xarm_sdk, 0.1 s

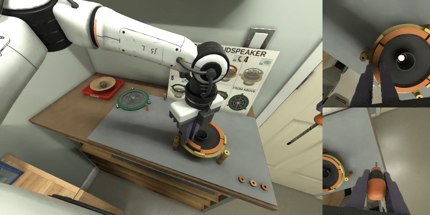R 416 -287 292, 0 0 -100, -48 -88 0, 29. L 385 -6 114, 0 0 -100, 66 -75 0, 14. Base. Head 15 45. Camera 149 21 477, 68 18 -71, 26 -97 0
right.set_servo_cartesian([416.0, -286.6, 292.2, 179.8, -0.1, -28.5])
right.set_gripper_position(193)
left.set_servo_cartesian([385.5, -6.4, 113.7, -180.0, 0.0, 41.5])
left.set_gripper_position(93)
base.move(0.0, 0.0, 0.0)
head.move(15.1, 45.0)

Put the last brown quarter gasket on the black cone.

right.set_servo_cartesian([416.0, -286.5, 292.5, 179.8, -0.2, -28.5])
right.set_gripper_position(127)
left.set_servo_cartesian([385.2, -5.5, 110.7, -180.0, 0.0, 41.6])
left.set_gripper_position(53)
